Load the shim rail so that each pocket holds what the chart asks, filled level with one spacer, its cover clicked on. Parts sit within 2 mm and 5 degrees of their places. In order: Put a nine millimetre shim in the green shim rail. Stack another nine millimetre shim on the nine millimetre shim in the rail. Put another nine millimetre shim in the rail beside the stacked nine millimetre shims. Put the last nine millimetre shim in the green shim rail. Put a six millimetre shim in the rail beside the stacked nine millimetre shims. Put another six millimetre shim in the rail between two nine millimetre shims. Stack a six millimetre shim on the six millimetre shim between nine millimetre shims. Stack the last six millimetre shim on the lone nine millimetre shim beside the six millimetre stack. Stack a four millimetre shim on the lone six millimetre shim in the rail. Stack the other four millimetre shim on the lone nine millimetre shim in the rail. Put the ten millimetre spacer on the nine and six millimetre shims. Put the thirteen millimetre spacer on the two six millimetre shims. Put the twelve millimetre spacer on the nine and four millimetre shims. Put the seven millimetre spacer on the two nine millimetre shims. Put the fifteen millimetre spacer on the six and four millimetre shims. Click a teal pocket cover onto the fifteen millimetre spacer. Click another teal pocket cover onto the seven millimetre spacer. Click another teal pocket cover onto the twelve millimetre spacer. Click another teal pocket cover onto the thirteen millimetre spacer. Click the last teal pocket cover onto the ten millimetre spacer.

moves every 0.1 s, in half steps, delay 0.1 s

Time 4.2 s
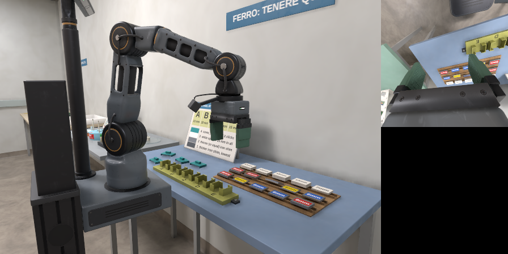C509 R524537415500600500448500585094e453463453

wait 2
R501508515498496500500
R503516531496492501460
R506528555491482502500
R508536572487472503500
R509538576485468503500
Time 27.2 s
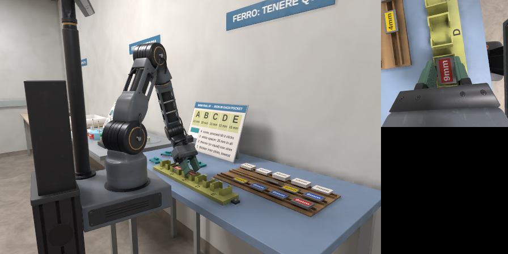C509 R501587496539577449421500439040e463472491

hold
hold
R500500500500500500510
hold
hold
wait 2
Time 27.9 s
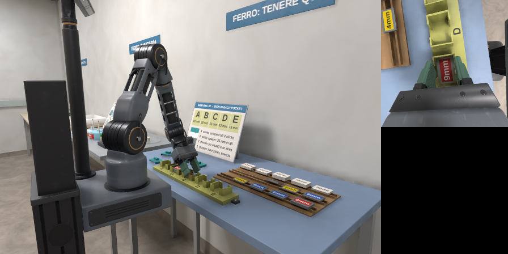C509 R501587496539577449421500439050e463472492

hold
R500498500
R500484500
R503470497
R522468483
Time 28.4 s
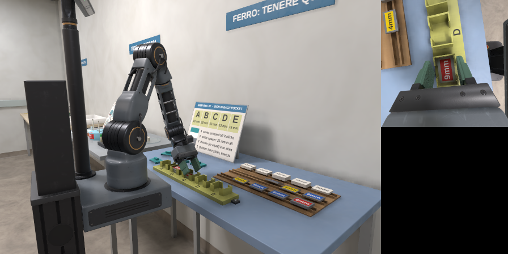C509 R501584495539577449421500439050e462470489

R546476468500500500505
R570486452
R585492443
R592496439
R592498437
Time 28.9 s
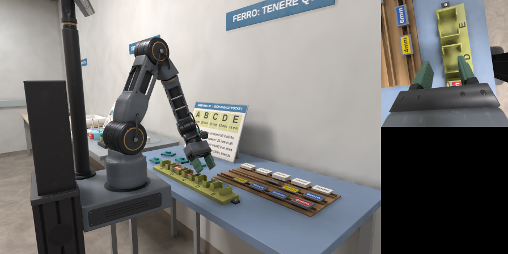C509 R519580483539577449420500439055e468469481

R592500437
R590500439
R590500439
R592500439
R592500437
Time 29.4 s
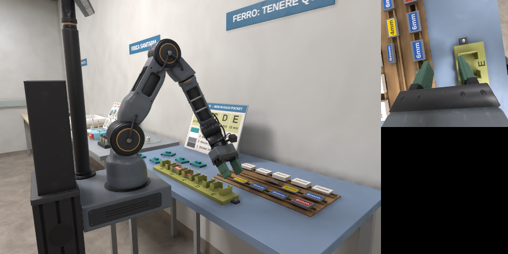C509 R543580467539577449420500439055e480473474

R592500437
R592500439
R592500439
R592500437
R590500439
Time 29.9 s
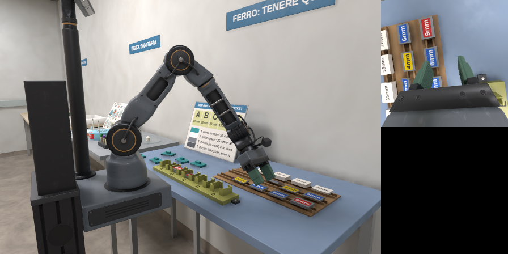C509 R568580450539577449420500439055e492480467

R587502442
R582504445
R568508454
R553514465
R534516479
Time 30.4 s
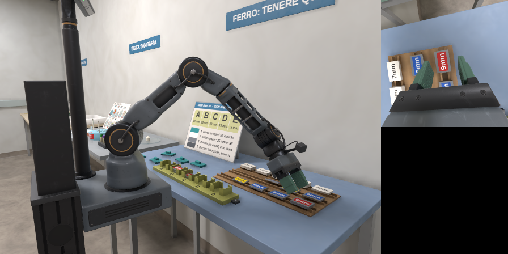C509 R587582437539577449420500439055e503490460

R517516489
hold
R502502500
hold
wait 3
R502514500
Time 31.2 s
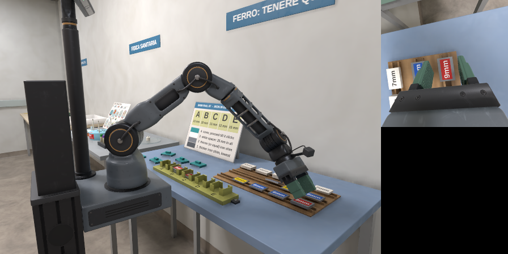C509 R589584435539577449421500439055e505492460

R502526500500500500492
R502528500
R500518500
R500508500
hold
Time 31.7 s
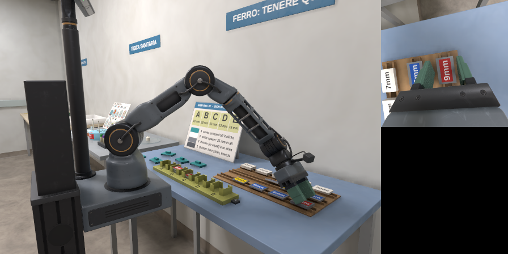C509 R590589435539577449421500439047e507495460

R500500500
R500500500500500500482
R500500500
hold
hold
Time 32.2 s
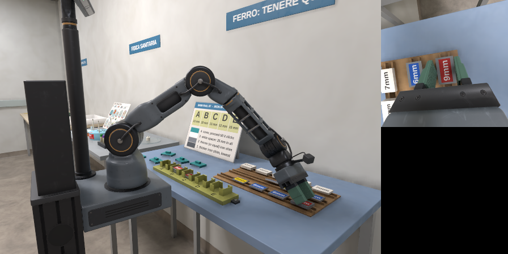C509 R590589435539577449421500439040e507495460

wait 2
R498482502
R489464504
R462454516
R432456530
R409468539
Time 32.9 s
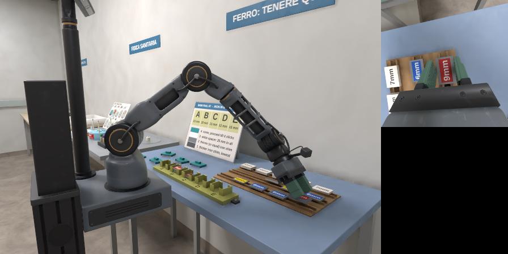C509 R584582437539577449421500439040e500486461

R398484542
R394496543
R393500545
R391502545
R394502543
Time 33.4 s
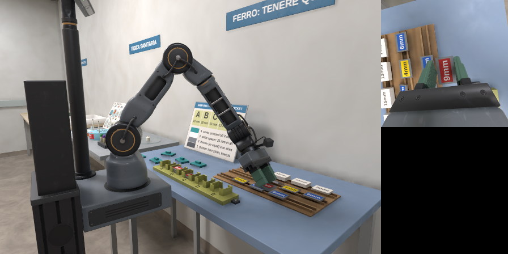C509 R557579449540576449421500439040e484474466

R398502542
R403502539
R417504532
R435506526
R459508517
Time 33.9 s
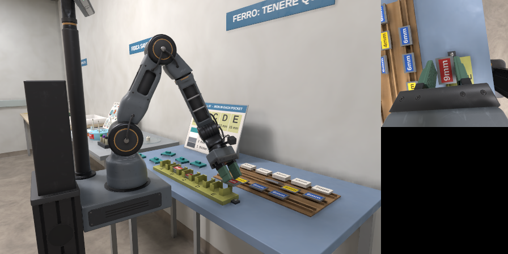C509 R532579459540576449421500439040e472468470

R477510511
R489506504
hold
R500500500
hold
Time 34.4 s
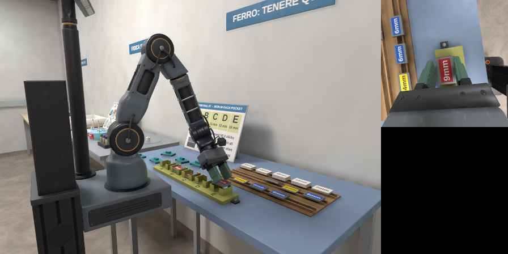C509 R528581461539577449421500439040e472468471

hold
hold
R500502500
R498508500
R498516500
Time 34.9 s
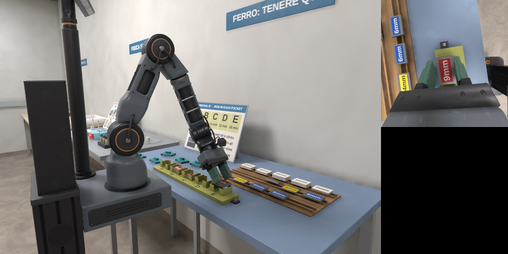C509 R528582461539577449421500439040e473469471

R498524502
R500524500
R500520498
R500510498
hold
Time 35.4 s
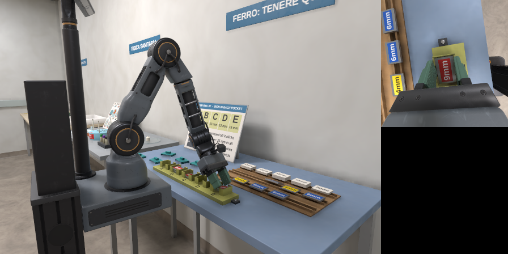C509 R527587461539577449421500439040e477471473

hold
hold
hold
hold
R500502500500500500510
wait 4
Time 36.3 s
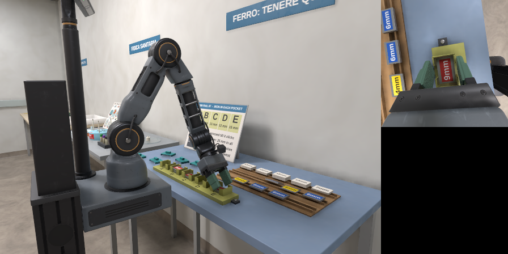C509 R527587461539577449421500439050e477471473

hold
R502490500
R502476500
R514468501500500500505
R537472507
R567480513
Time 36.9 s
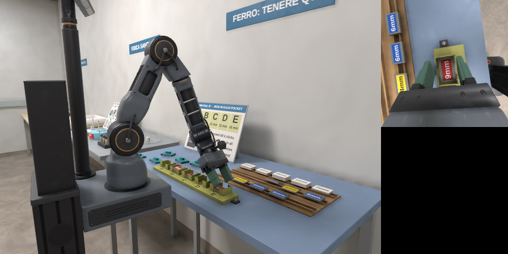C509 R530582461539577449421500439050e474469472

R594490521
R605498524
R606504522
R594510519
R574518517
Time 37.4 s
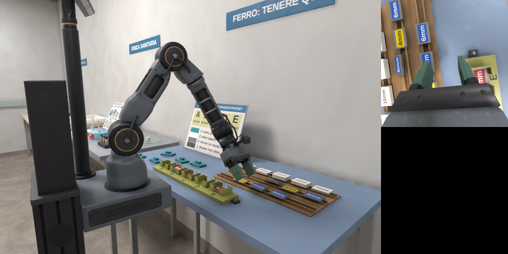C509 R555581467539577449421500439055e487478475

R549520511
R525520506
R510516502
R502508500
hold
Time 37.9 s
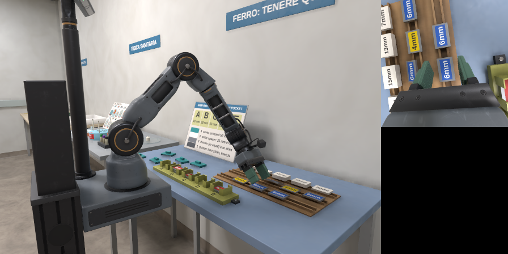C509 R564586469539577449421500439055e493483476

hold
hold
hold
R500510500
R500520500500500500492
R502522500
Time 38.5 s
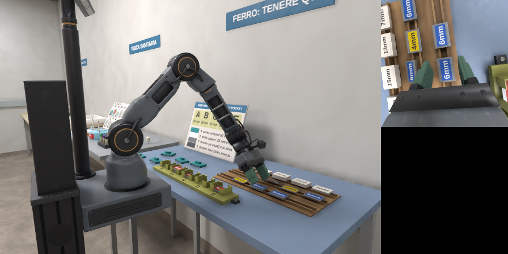C509 R564587469539577449421500439055e494484477

R500516500
hold
hold
R500500500
R500500500500500500482
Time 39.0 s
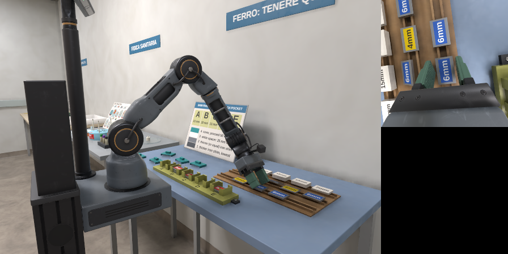C509 R564590469539577449421500439047e496485477

hold
hold
hold
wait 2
R500484500
R493468505
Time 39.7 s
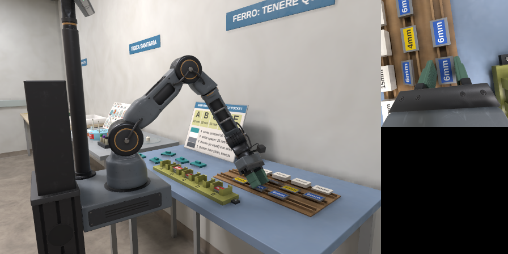C509 R564589469539577449421500439039e495484477

R470454522
R444452538
R424466552
R415484558
R412496562
